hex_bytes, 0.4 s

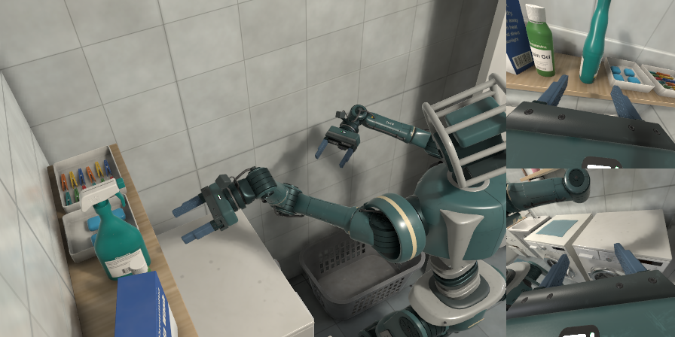R 173 1055 1204, -56 29 -77, -81 1 59, 84. L -236 801 716, -91 23 -36, -36 1 93, 80. Camera 1332, -6 66 74, 100 9 0

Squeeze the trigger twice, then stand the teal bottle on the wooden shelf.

done
